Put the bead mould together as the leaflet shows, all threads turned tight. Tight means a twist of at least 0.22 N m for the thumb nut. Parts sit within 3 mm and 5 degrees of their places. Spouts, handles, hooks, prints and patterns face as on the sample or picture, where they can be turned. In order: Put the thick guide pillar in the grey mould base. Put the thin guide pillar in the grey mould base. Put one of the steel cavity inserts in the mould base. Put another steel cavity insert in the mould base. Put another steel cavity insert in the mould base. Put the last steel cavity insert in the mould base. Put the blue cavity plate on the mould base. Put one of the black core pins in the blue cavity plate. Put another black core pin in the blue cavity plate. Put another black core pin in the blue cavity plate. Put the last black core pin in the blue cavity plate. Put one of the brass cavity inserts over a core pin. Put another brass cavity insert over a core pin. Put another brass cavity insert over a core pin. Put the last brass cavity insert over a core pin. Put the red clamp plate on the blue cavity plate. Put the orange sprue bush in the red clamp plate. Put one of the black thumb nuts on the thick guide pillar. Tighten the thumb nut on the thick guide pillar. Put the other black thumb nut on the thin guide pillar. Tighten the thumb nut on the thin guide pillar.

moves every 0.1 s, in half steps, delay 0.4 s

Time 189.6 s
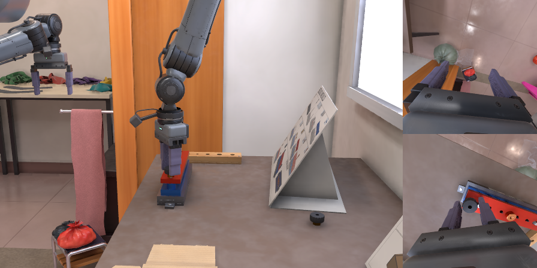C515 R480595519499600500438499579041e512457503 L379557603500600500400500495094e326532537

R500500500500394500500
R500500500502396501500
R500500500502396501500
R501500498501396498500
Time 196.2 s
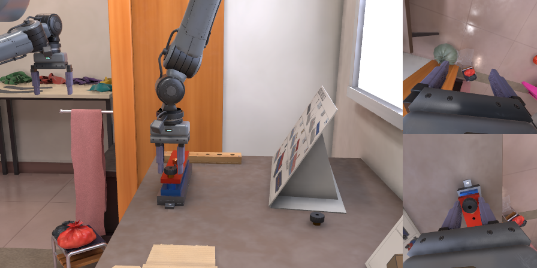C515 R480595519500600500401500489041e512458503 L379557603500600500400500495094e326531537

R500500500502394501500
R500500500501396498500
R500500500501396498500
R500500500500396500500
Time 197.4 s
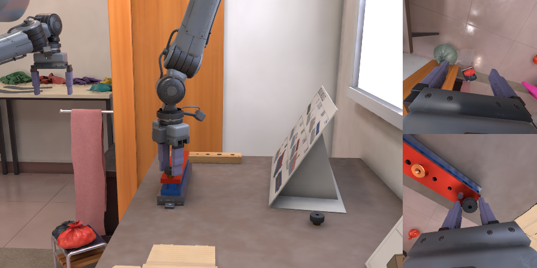C515 R480595519499600500575501434041e512457505 L379557603500600500400500495094e326531537

R500500500502396501500
R502500501503396499500
R500500500501402498460
R500500500500432500500
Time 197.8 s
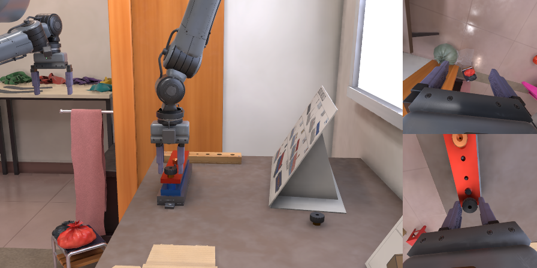C515 R480595519499600500600501508041e512458505 L379557603500600500400500495094e326532537

R500500500500466500500
R500498500500488500500
hold
R500500500
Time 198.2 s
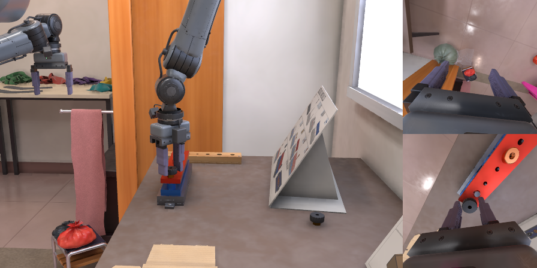C515 R480595519500600501568500573041e512457505 L379557603500600500400500495094e326532537

R500500500500500500500
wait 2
R500500500500544500500
R500500500500588500500
R500500500499604502500
R500500500499604502500
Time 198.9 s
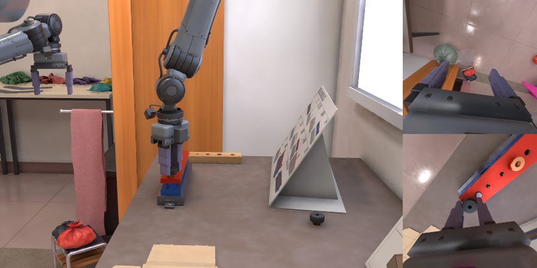C515 R480595519499600500561500579033e512457505 L379557603500600500400500495094e326532537

R500500500499604502500
R500500500499606502500
R500500500499606502500
R500500500499604502500
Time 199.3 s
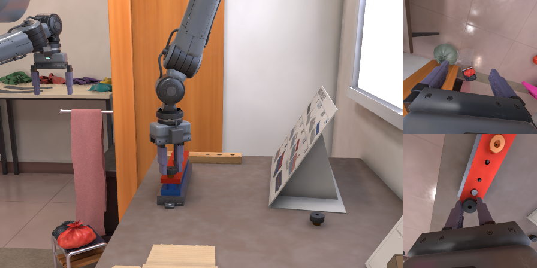C515 R480595519500600501593500538033e512457505 L379557603500600500400500495094e326532537

R500500500499604502500
R500500500499606502500e501500491
R500500500500606500500
R500500500500604500500
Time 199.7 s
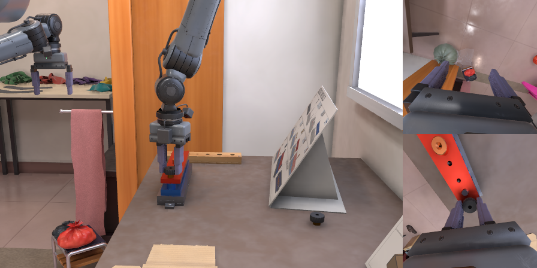C515 R480595519500600500591500459033e512457505 L379557603500600500400500495094e326532537

R500500500500604500500
R500500500500606500500
R500500500499606502500
R500500500499604502500
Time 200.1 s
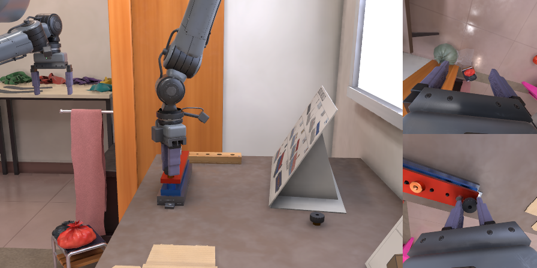C515 R480595519500600500534500406033e512458504 L379557603500600500400500495094e326532537

R500500500499604502500
R500500500499604502500
R500500500499604502500
R500500500499606502500
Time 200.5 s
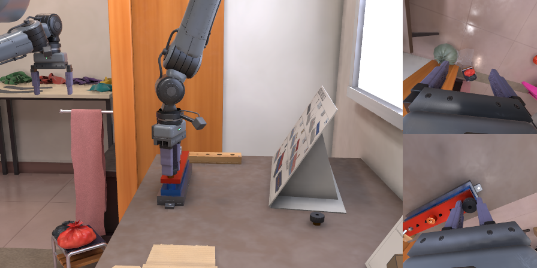C515 R480595519500600500456500410033e512458504 L379557603500600500400500495094e326532537

R500500500499606502500
R500500500499604502500
R500500500499604502500
R500500500501606503500
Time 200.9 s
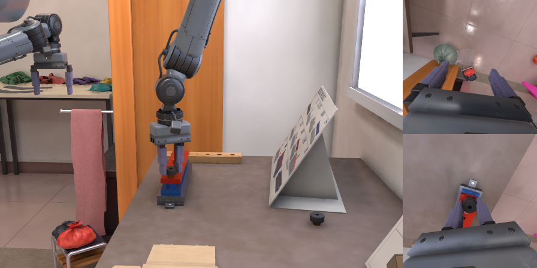C515 R480595519500600501405500469033e512458504 L379557603500600500400500495094e326532537

R500500500501606503500
R500500500499598502510
R500500500500568500508
hold
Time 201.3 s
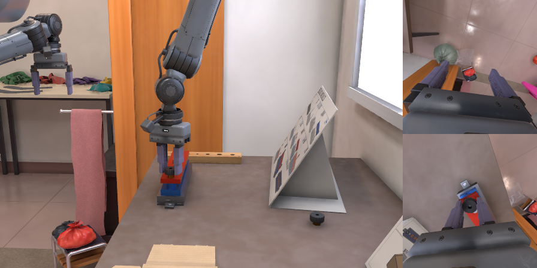C515 R480595519500600500412500547033e512458504 L379557603500600500400500495094e326532537

R500500500502468501500
R500500500502418501500
R500500500500398500500e501504496
R500500500500396500500
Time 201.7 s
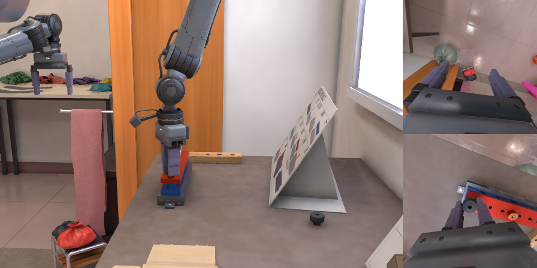C515 R480595519500600500462500592038e512458504 L379557603500600500400500495094e326532537

R499500502500396500500
R500500500501396498500
R500500500501396498500
R501500498500396500500
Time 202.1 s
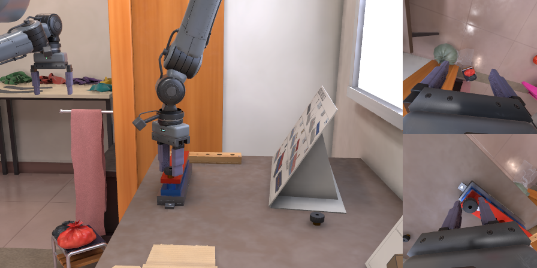C515 R480595519499600500417499556041e512458503 L379557603500600500400500495094e326532537

R500500500500394500500
R500500500500394500500
R497500501500396500500
R500500500502396501500
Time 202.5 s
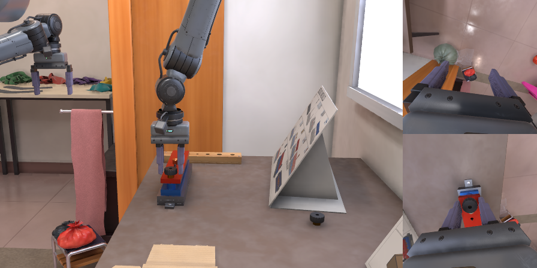C515 R480595519500600500402500480041e512458504 L379557603500600500400500495094e326532537

R500500500502396501500
R500500500501396498500
R500500500501396498500
R500500500500394500500
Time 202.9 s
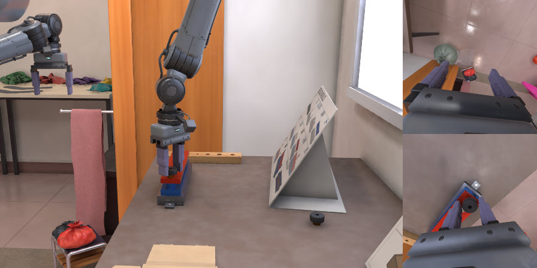C515 R480595519499600500447500415041e512458504 L379557603500600500400500495094e326532537

R502500501500394500500
R500500500503396499500
R498500499502396501500
R500500500500396500500
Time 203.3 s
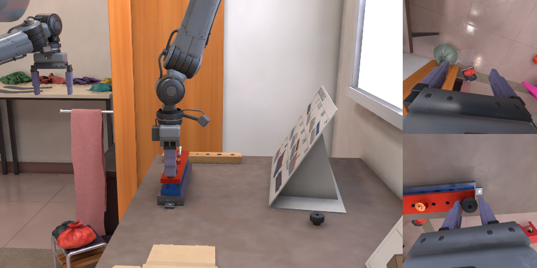C515 R480595519499600500524500403041e512458505 L379557603500600500400500495094e326532537

R502500501501396498500e501502496
R500500500501396498500
R499500502500394500500
R498500499500396500500
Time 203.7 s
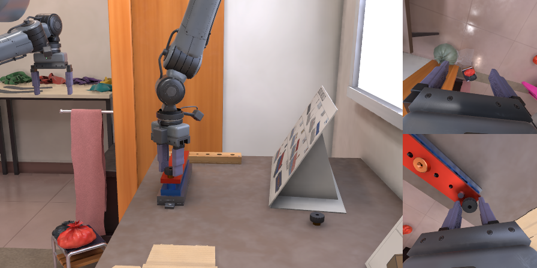C515 R480595519499600500581501441041e512458505 L379557603500600500400500495094e326532537

R500500500502396501500
R501500498500402500460
R501500498500432500500
R499500502500466500500
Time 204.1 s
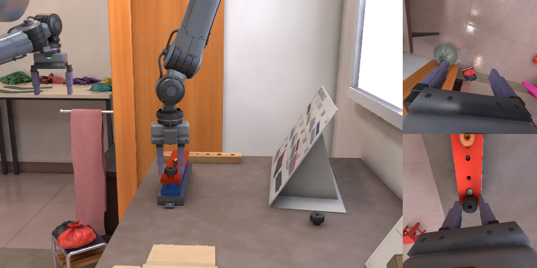C515 R480595519500600500596500528041e512458505 L379557603500600500400500495094e326531537

R500500500500488500500
R500500500500496500500
hold
hold
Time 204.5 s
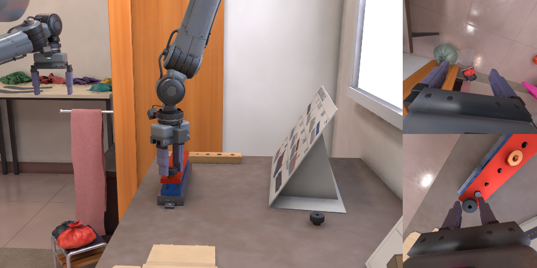C515 R480595519499600500565500576041e512458505 L379557603500600500400500495094e326531537

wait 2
R500500500500544500500
R500500500500588500500
R500500500500600500500
R500500500500600500500
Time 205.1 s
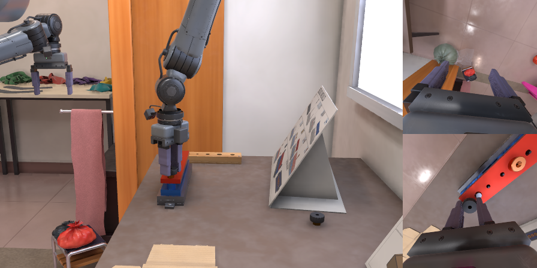C515 R480595519499600500560500580032e512458505 L379557603500600500400500495094e326531537

R500500500500602500500
R500500500499602502500
R500500500499602502500
R500500500499602502500
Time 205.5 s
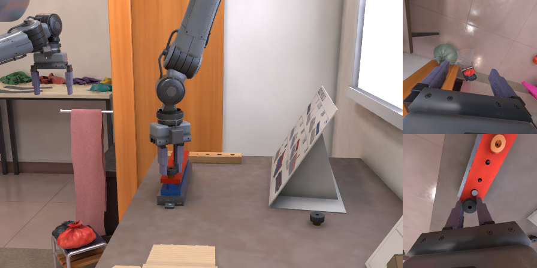C515 R480595519499600500592500539032e512458505 L379557603500600500400500495094e326531537

R500500500499602502500
R500500500499602502500
R500500500499602502500
R500500500499604502500e501500491
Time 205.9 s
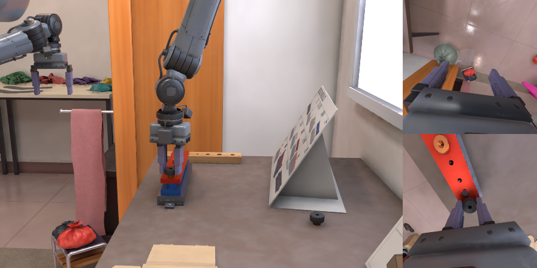C515 R480596519500600501593500463032e512458505 L379557603500600500400500495094e326531537

R500500500499602502500
R500500500501602503500
R500500500501602503500
R500500500499602502500
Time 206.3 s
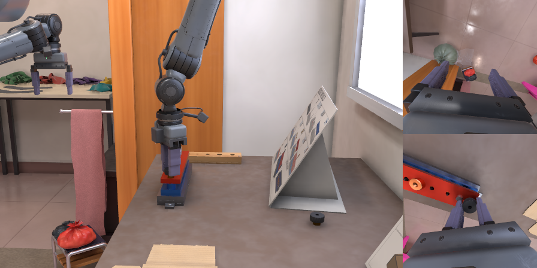C515 R480596519500600500540500408032e512458505 L379557603500600500400500495094e326531537

R500500500499602502500
R500500500499602502500
R500500500499602502500
R500500500499602502500
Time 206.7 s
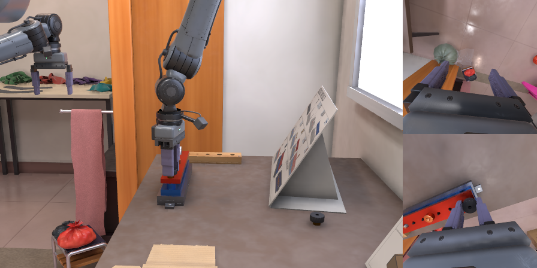C515 R480596519500600500463500407032e512458504 L379557603500600500400500495094e326532537

R500500500501602503500
R500500500501602503500
R500500500499602502500
R500500500499602502500
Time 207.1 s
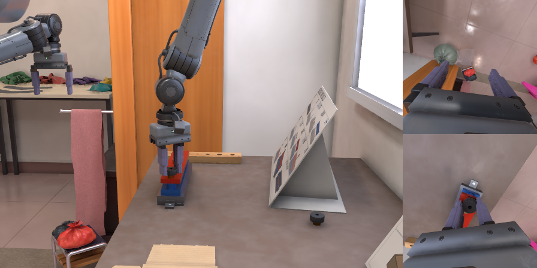C515 R480596519500600500408500460032e512458504 L379557603500600500400500495094e326532537

R500500500500496500500
hold
hold
hold
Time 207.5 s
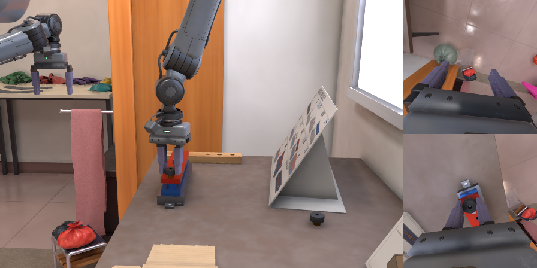C515 R480596519500600500406500535032e512458504 L379557603500600500400500495094e326532537

hold
R500500500500516500500
R500500500500536500500
R500500500500540500500
R500500500500534500500
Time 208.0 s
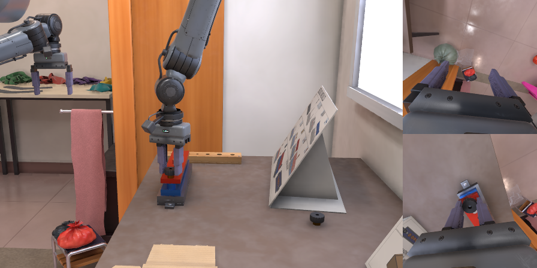C515 R480596519500600500406500535032e512458504 L379557603500600500400500495094e326532537

R500500500500522500500
hold
hold
R500500500500504500512
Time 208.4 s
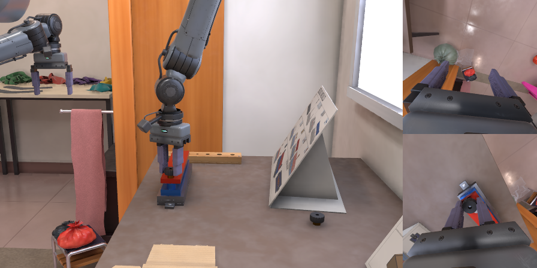C515 R480596519500600500414500551033e512458504 L379557603500600500400500495094e326532537

hold
hold
hold
hold
hold
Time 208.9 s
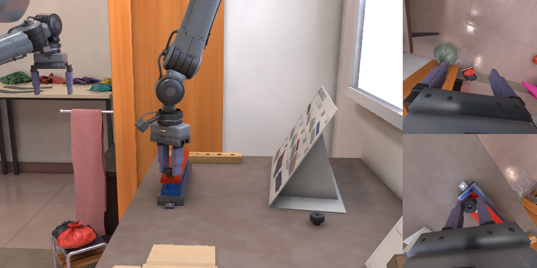C515 R480596519500600500419500559033e512458504 L379557603500600500400500495094e326532537

hold
hold
R500486500
R503472499500500500503
R515468495500498500500
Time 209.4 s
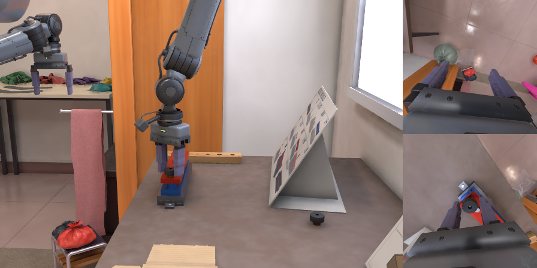C515 R480596519500600500420500560045e512458504 L379557603500600500400500495094e326532537

R531470489500496500500
R559478479500492500500
R582486470500488500500
R594490466500488500500
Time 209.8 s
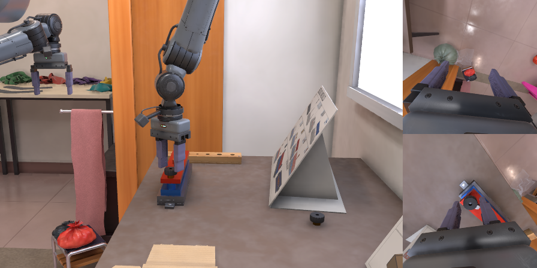C515 R480592519500600500420500560045e512455503 L379557603500600500400500495094e326532537

R597490465500488500500
R599490464500486500500e494478487
R599490464500486500500
R599490464500488500500
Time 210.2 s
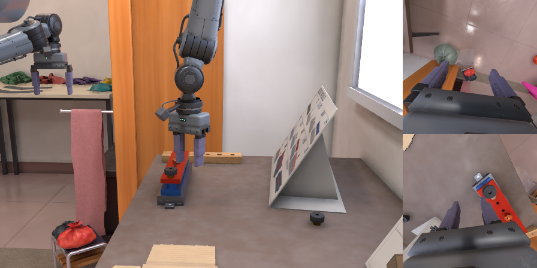C515 R495587514500600500416500554048e511446500 L379557603500600500400500495094e326532537

R599490462500488500500
R599490464500488500500
R599492464500488500500
R599496464501486498500
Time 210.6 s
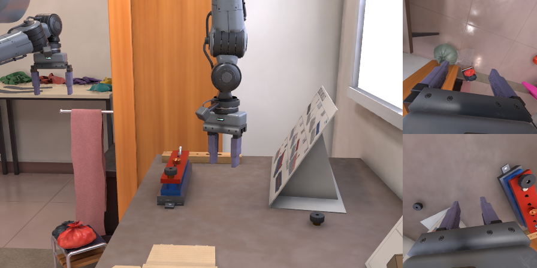C515 R517585506500600500411500545048e510440498 L379557603500600500400500495094e326532537

R597500465501486498500
R598500463500488500500
R596502467500488500500
R583502471499490497500
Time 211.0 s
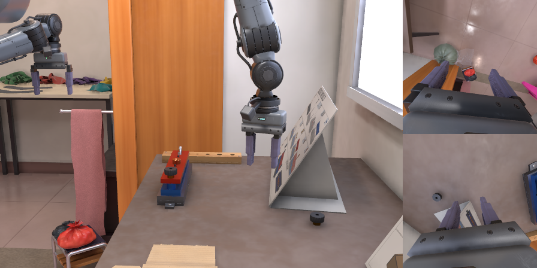C515 R539583497499600500407499536048e510442498 L379557603500600500400500495094e326532537

R566508476499492497500
R543532485
R522560495500496500500
R507580500
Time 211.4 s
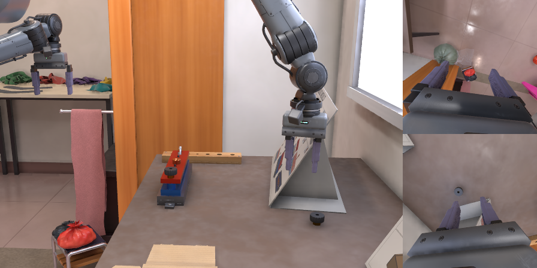C515 R560583490499600500404499527048e512451499 L379557603500600500400500495094e326532537

R500586500e483610496
R498568496e480580482
R500540493e486550484
R503518499
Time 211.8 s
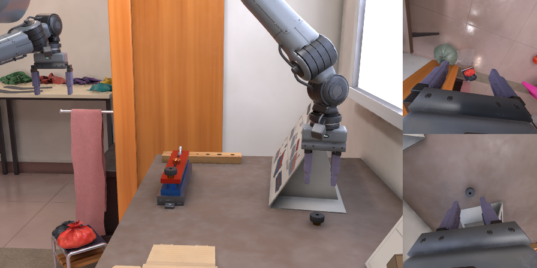C515 R568592487499600500403499523048e512468502 L379557603500600500400500495094e326532537

hold
R502500501
hold
hold
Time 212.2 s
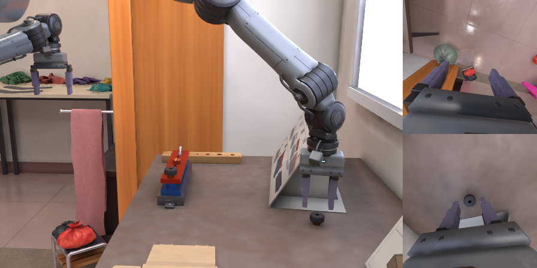C515 R568605486499600500403499523048e509486500 L379557603500600500400500495094e326532537

hold
R500506500
R500514500
R498528499
R498536499
R499530497
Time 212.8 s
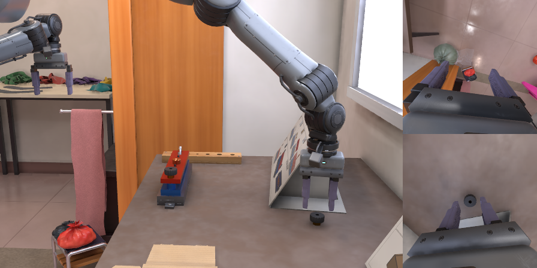C515 R568605487500600500403500523048e508488500 L379557603500600500400500495094e326532537

R501518498
R503508499
hold
hold
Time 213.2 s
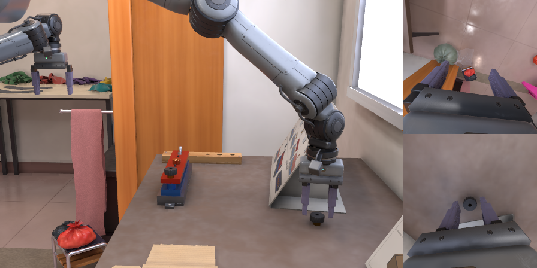C515 R568612487499600500403499523048e504498495 L379557603500600500400500495094e326532537

R500500500500502500460
R500500500500502500460
R500500500500500500460
hold
